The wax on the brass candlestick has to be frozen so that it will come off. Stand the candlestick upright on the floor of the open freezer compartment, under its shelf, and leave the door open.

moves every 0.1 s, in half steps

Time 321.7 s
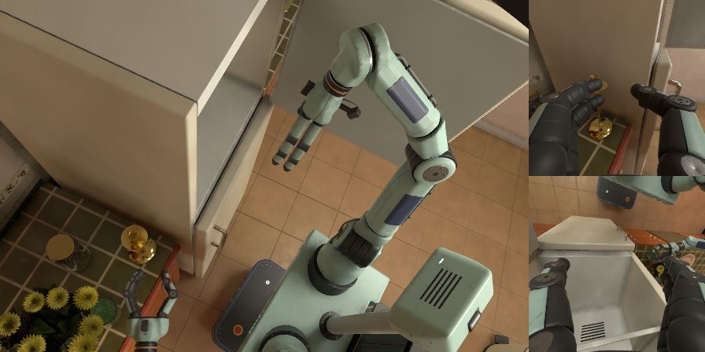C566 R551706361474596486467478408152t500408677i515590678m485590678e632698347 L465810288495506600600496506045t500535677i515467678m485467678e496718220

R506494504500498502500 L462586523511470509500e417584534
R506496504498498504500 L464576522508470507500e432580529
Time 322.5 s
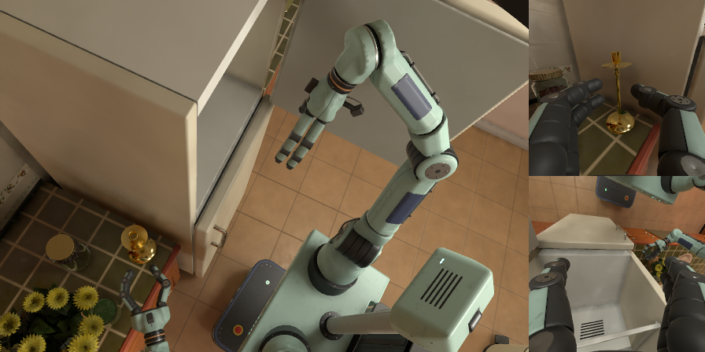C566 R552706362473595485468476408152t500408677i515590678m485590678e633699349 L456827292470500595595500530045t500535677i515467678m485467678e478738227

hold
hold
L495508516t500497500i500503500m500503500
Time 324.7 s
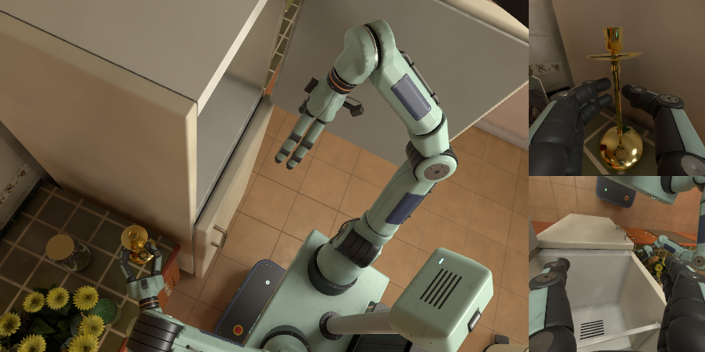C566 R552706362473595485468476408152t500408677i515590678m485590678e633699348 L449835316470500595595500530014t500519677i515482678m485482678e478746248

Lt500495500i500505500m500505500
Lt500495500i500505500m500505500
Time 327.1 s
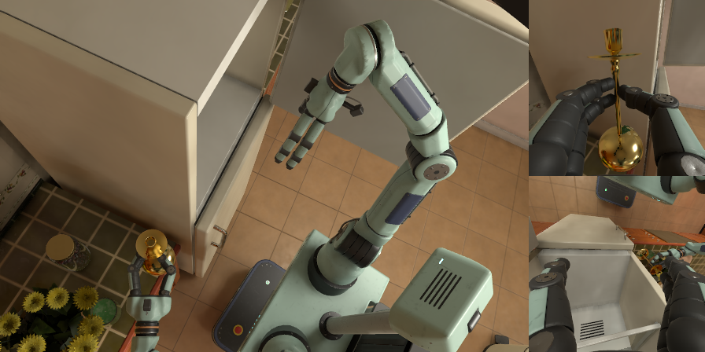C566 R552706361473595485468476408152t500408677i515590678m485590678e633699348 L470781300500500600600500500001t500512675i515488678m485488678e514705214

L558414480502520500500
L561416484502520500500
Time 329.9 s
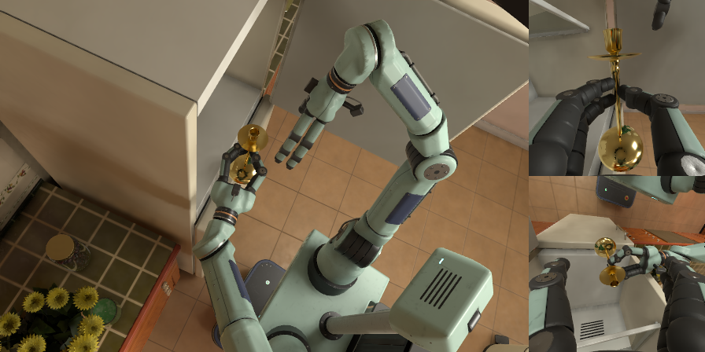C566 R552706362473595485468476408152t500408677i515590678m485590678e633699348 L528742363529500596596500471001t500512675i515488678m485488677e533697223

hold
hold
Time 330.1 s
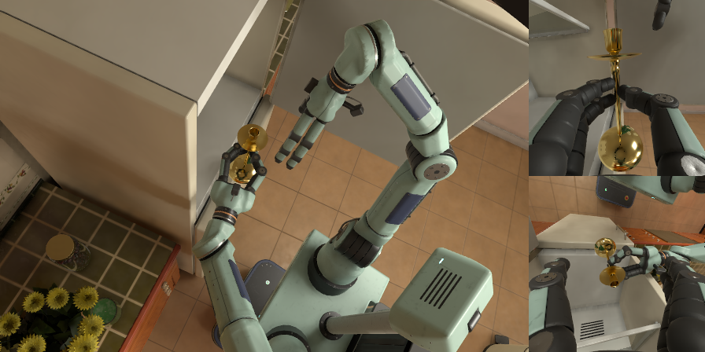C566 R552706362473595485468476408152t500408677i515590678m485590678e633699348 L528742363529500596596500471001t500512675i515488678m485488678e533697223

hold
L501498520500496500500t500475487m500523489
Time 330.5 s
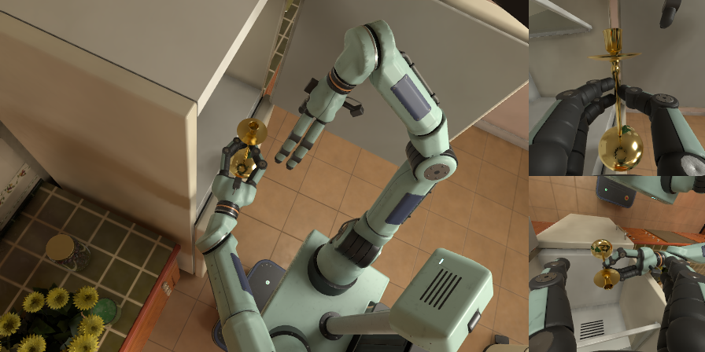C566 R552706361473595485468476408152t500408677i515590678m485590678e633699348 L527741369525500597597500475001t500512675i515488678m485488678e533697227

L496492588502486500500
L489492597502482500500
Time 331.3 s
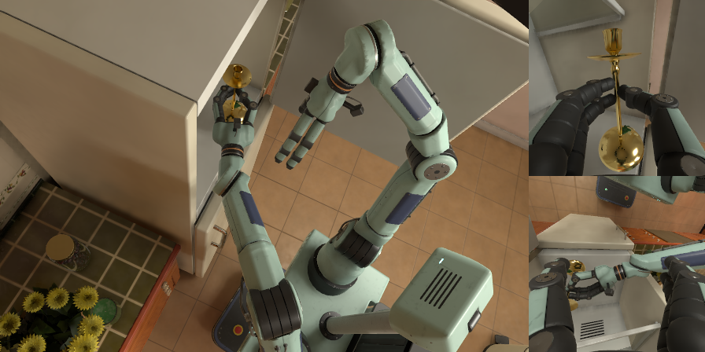C566 R552706362473595485468476408152t500408677i515590678m485590678e633699348 L516741411499500600600500501001t500512675i515488678m485488677e538704260

L444508586502482500500
L440512584500484500500
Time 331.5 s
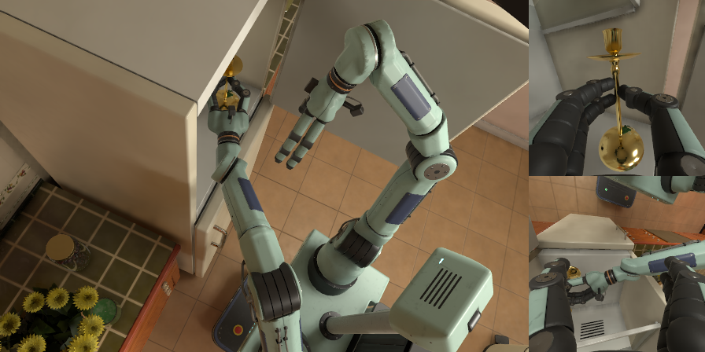C566 R552706362473595485468476408152t500408677i515590678m485590678e633699348 L510742420493500600600500507001t500512675i515488678m485488677e539709269

L436516582500484500500
L432522577502484500500
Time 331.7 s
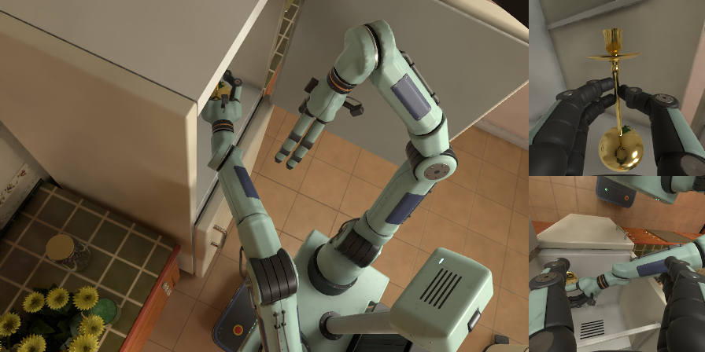C566 R552706362473595485468476408152t500408677i515590678m485590678e633699348 L503744429488501599599500512001t500512675i515488678m485488677e539714278

L435528572502486500500
L444534558502488500500
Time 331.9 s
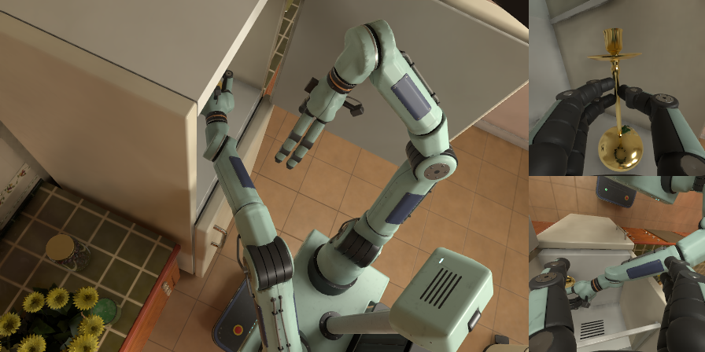C566 R552706362473595485468476408152t500408677i515590678m485590678e633699348 L496748437483500599599500517001t500512675i515488677m485488678e538721286

L457538541502492500500
L476534520500494500500
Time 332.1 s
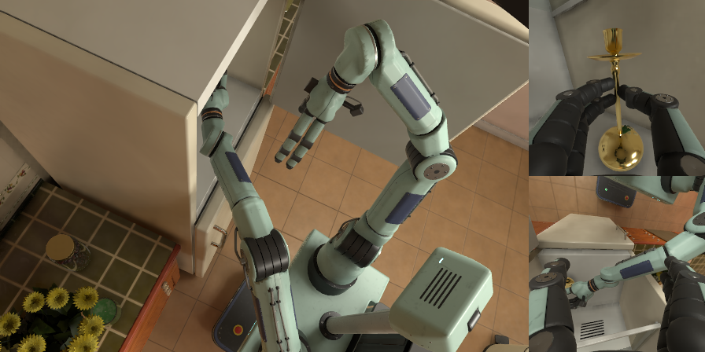C566 R552706362473595485468476408152t500408677i515590678m485590678e633699348 L492752441481500598598500519001t500512675i515488677m485488678e537727292

L490526505e497516514
L500518500e498506506
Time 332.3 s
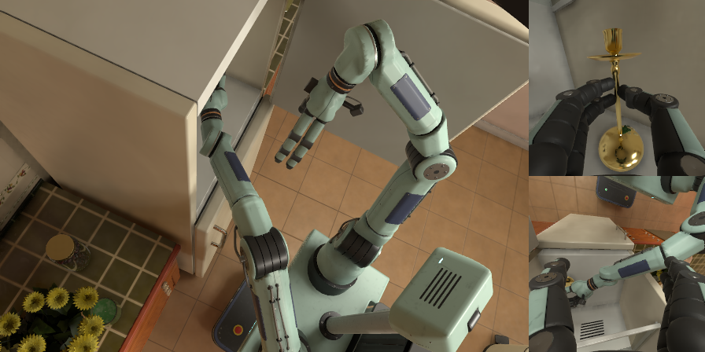C566 R552706362473595485468476408152t500408677i515590678m485590678e633699348 L492755441480500598598499520001t500512675i515488677m485489678e537729293

L498516498
L500508500
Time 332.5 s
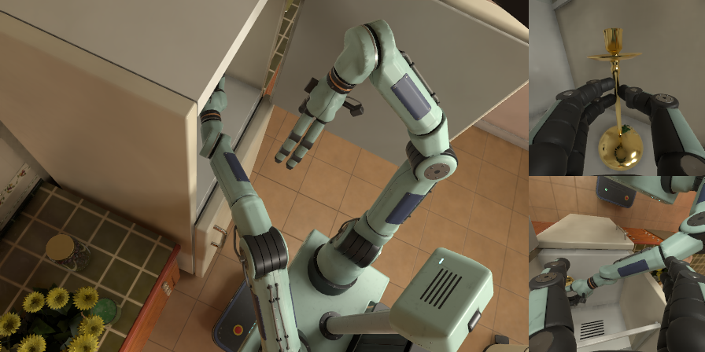C566 R552706362473595485468476408152t500408677i515590678m485590678e633699348 L492756441480500598598500520001t500512675i515488677m485488678e537729294

hold
L500502500500500500500
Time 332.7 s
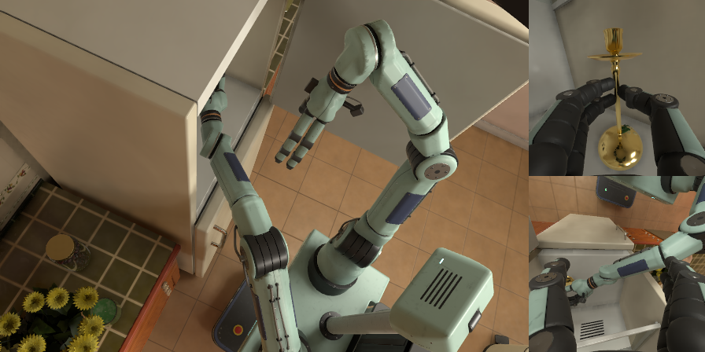C566 R552706362473595485468476408152t500408677i515590678m485590678e633699349 L492756441480500598598500520001t500512675i515488677m485488678e537729294

hold
L500504500t500481491i500517492m500518492
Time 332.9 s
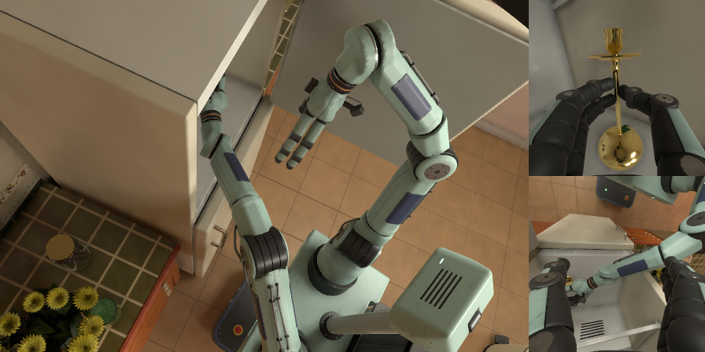C566 R552706362473595485468476408152t500408677i515590678m485590678e633699349 L492756441480500598598500520001t500512675i515488677m485488678e537729294

L500502500t500493498i500506498m500506498
L500500500t500501500i500499500m500499500
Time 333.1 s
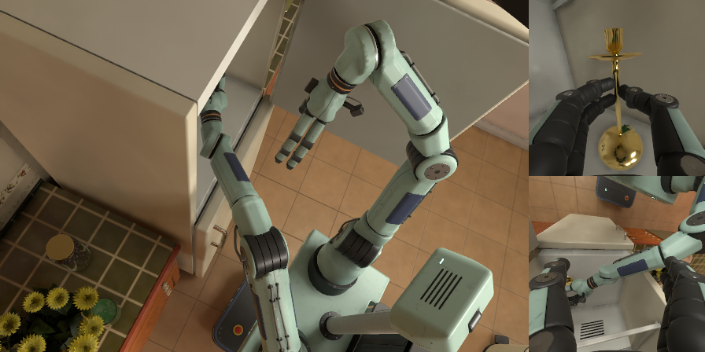C566 R552706361473595485468476408152t500408677i515590678m485590678e633699349 L492756441480500598598500520003t500513676i515488678m485488678e537729294

hold
Lt500500499
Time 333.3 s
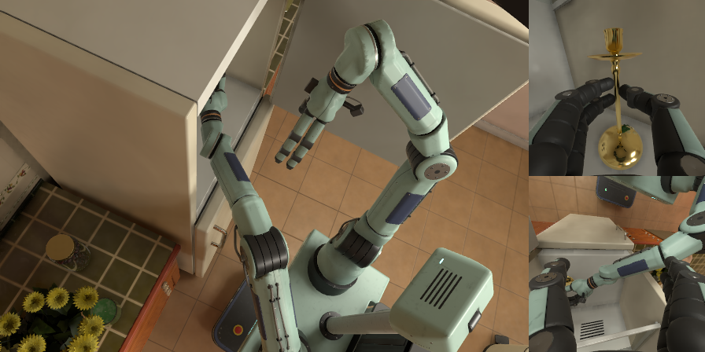C566 R552706362473595485468476408152t500408677i515590678m485590678e633699349 L492756441480500598598500520005t500514676i515487678m485486678e537729294

Lt500500499i500499499m500500499
Lt500502499i500497499m500497499
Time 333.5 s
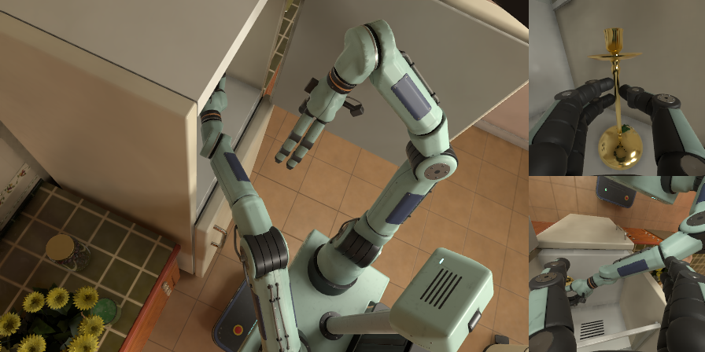C566 R552706362473595485468476408152t500408677i515590678m485590678e633699348 L492756441480500598598500520006t500515676i515486677m485486678e537729294

Lt500507500i500493500m500492500
L500500498t500512500i500490500m500489500
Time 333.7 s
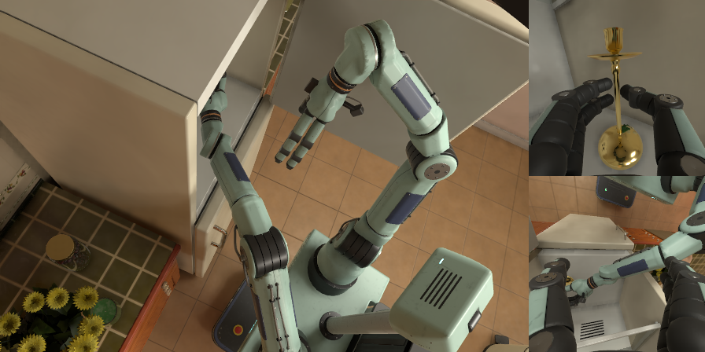C566 R552706362473595485468476408152t500408677i515590678m485590678e633699348 L492756441480500598598500520014t500519676i515482677m485482678e537729294

L501500490t500513501i500488501m500488501
L505498480t500512501i500488501m500489501
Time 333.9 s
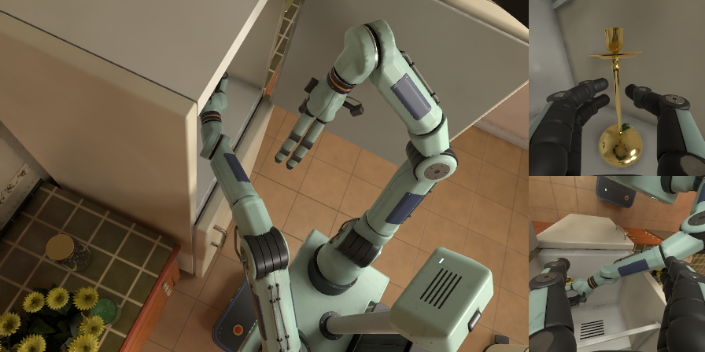C566 R552706362473595485468476408152t500408677i515590678m485590678e633699348 L492756440480500598598500520030t500527676i515475678m485474678e537729293

L514498467500502500500t500511501i500488501m500489501
L527498456500504500500t500511500i500488500m500489500
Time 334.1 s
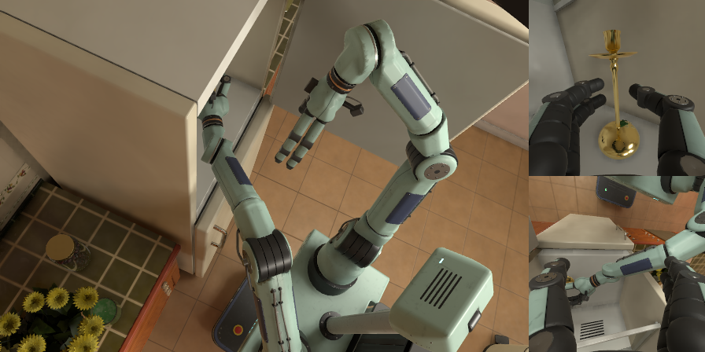C566 R552706362473595485468476408152t500408677i515590678m485590678e633699348 L494756436481500598598500519043t500534677i515468678m485468679e538726291

L549498457500508500500t500512500i500488500m500488500
L573498465500514500500t500512500i500488500m500488500
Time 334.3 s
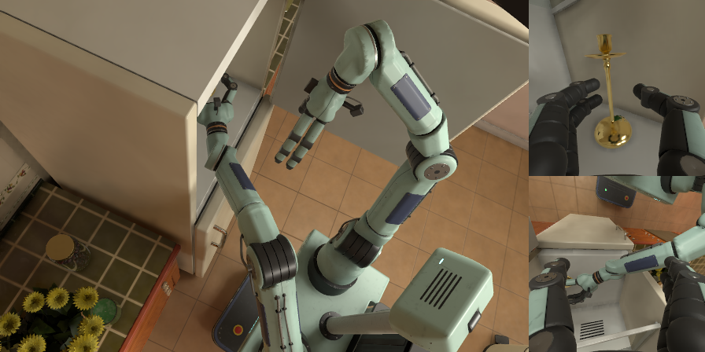C566 R552706361473595485468476408152t500408677i515590678m485590678e633699348 L500756431484500599599499516058t500541677i515461678m485461679e540721287

L590500478500518500500t500508500
L599500487500520500500
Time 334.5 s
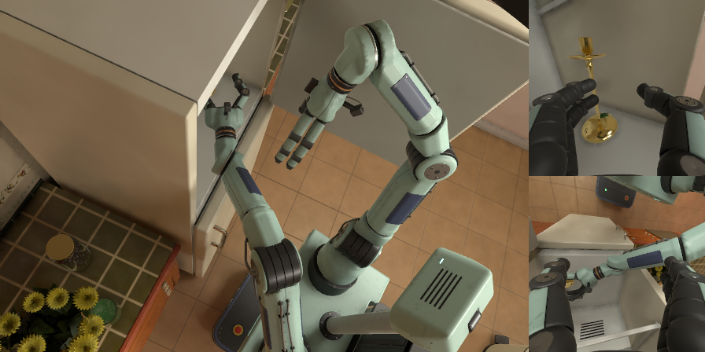C566 R552706362473595485468476408152t500408677i515590678m485590678e633699348 L510756429491500600600499509068t500546677i515455678m485456679e542718284

L603500491500520500500
L603498493500520500500
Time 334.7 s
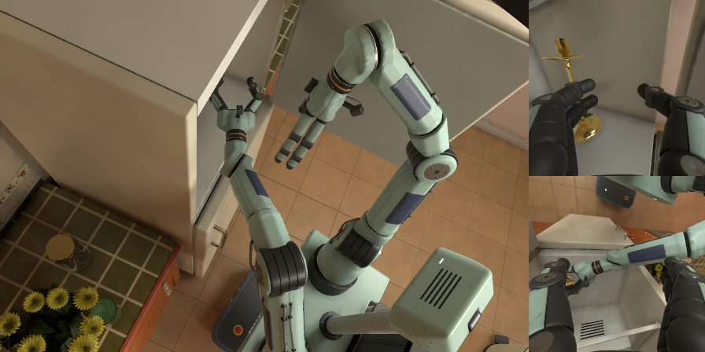C566 R552706362473595485468476408152t500408677i515590678m485590678e633699348 L521756428498500600600500502070t500547677i515455678m485455679e544716283

L597500493500518500500
L589502490500514500500e515488487
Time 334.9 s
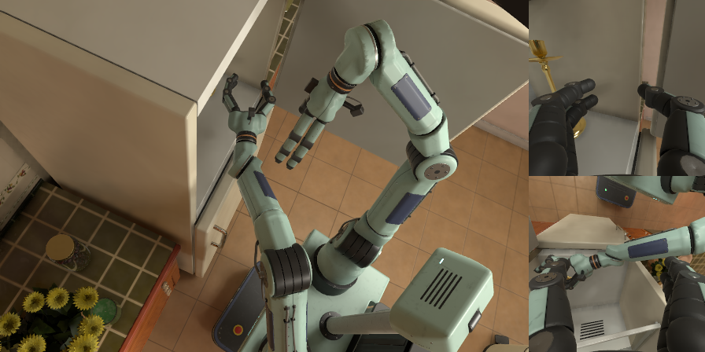C566 R552706362473595485468476408152t500408677i515590678m485590678e633699348 L531756427504500600600500496070t500547676i515455678m485455679e546715282

L573500485500510500500
L551498484
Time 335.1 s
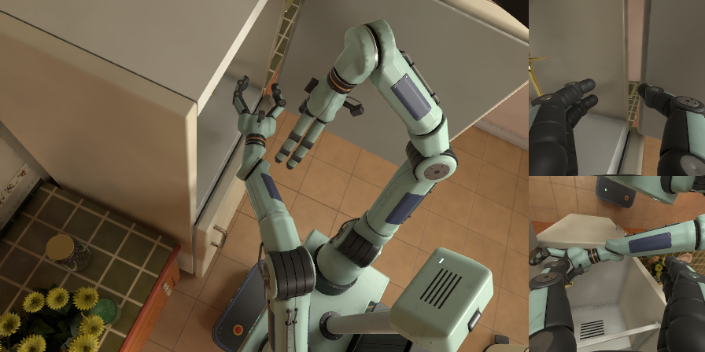C566 R552706362473595485468476408152t500408677i515590678m485590678e633699348 L538756425506500600600500494070t500547676i515455678m485455679e548713280

L529500490
L508500497
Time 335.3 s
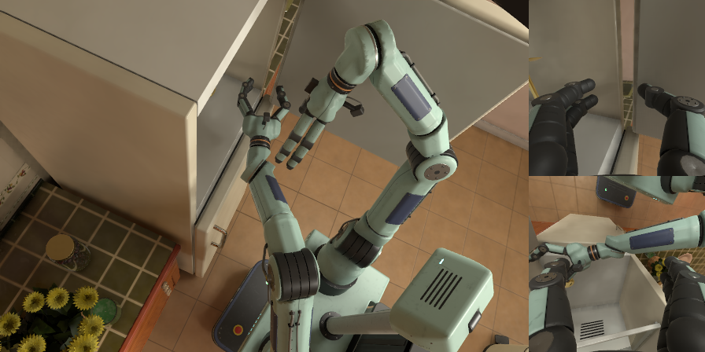C566 R552706361473595485468476408152t500408677i515590678m485590678e633699348 L541756424506500600600500494070t500547676i515455678m485455679e550712279

hold
hold
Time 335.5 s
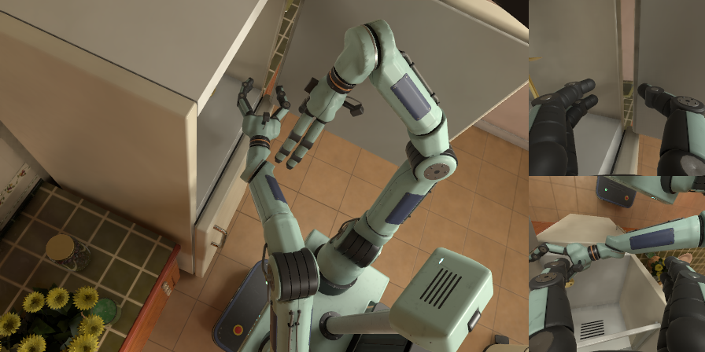C566 R552706362473595485468476408152t500408677i515590678m485590678e633699348 L541756424507500600600500493070t500547676i515455678m485455679e550712279

hold
hold
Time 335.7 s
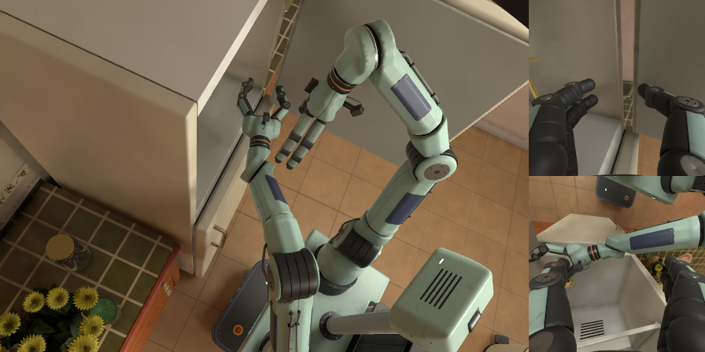C566 R552706362473595485468476408152t500408677i515590678m485590678e633699348 L541756424507500600600500493070t500547676i515455678m485455679e550712279

L502500500
hold
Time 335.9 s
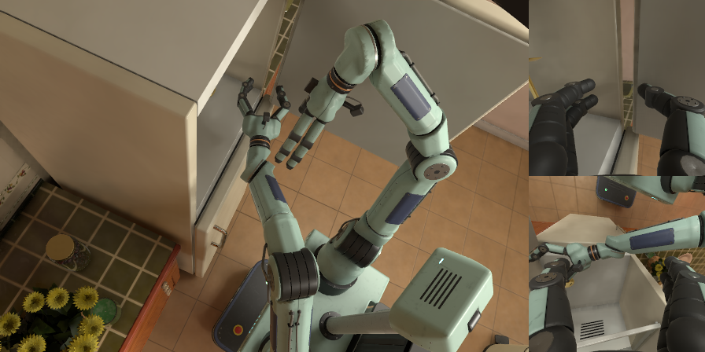C566 R552706362473595485468476408152t500408677i515590678m485590678e633699348 L541756424507500600600500493070t500547676i515455678m485455679e550712279

hold
hold
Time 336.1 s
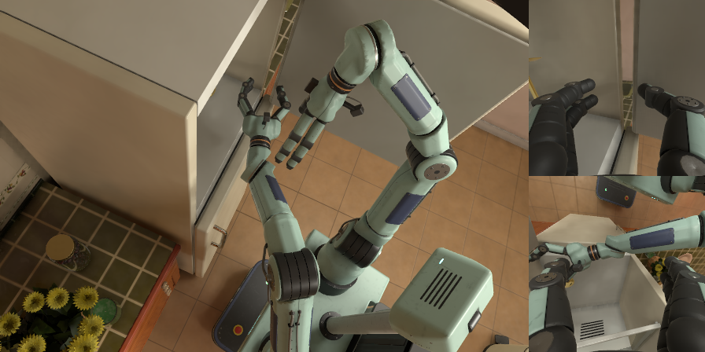C566 R552706362473595485468476408152t500408677i515590678m485590678e633699348 L541756424507500600600500493070t500547676i515455678m485455679e550712279

L500498500
hold
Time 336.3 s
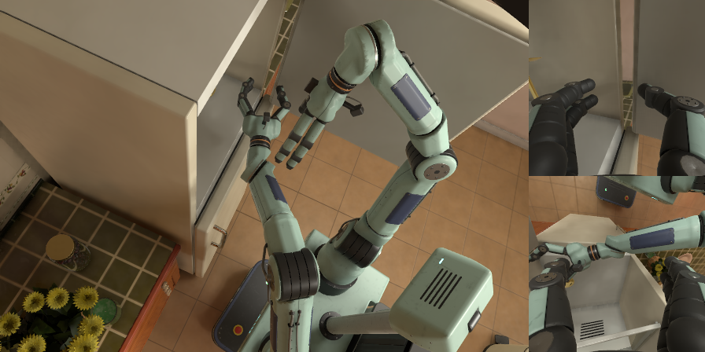C566 R552706362473595485468476408152t500408677i515590678m485590678e633699348 L541756424507500600600500493070t500547676i515455678m485455679e550712279

hold
hold
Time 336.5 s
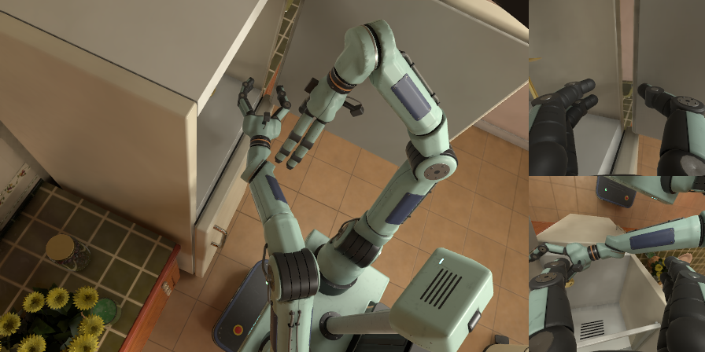C566 R552706362473595485468476408152t500408677i515590678m485590678e633699348 L541756424507500600600500493070t500547676i515455678m485455679e550712279

hold
hold
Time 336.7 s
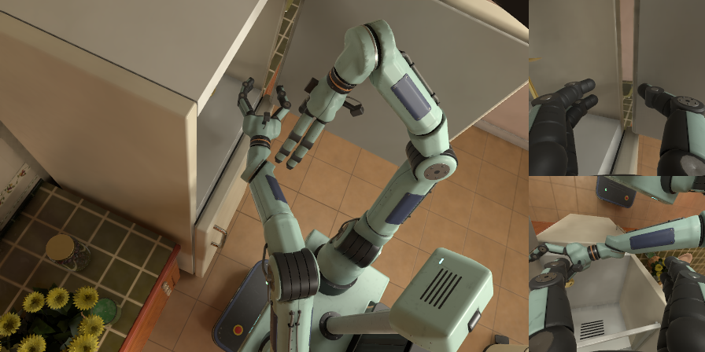C566 R552706362473595485468476408152t500408677i515590678m485590678e633699348 L541756424507500600600500493070t500547676i515455678m485455679e550712279

hold
hold
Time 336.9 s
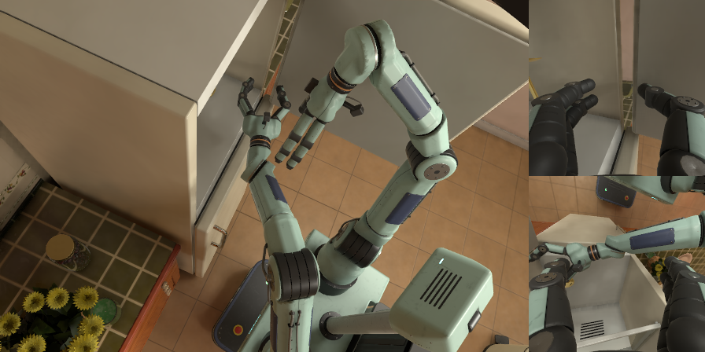C566 R552706362473595485468476408152t500408677i515590678m485590678e633699348 L541756424507500600600500493070t500547676i515455678m485455679e550712279

hold
hold
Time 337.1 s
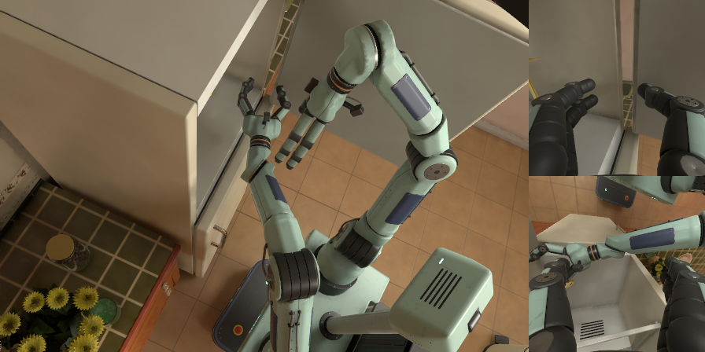C566 R552706362473595485468476408152t500408677i515590678m485590678e633699348 L541756424507500600600500493070t500547676i515455678m485455679e550712279

hold
hold
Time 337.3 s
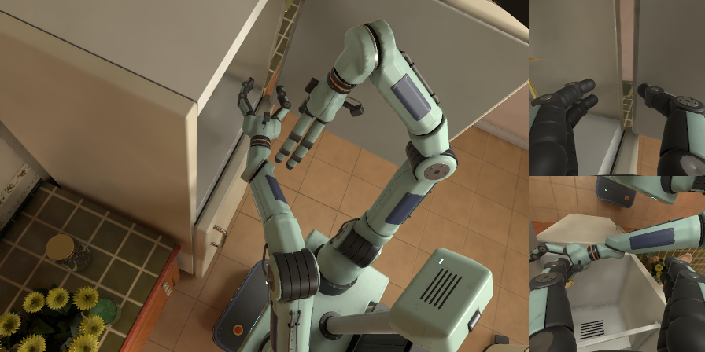C566 R552706362473595485468476408152t500408677i515590678m485590678e633699348 L541756424507500600600500493070t500547676i515455678m485455679e550712279

done
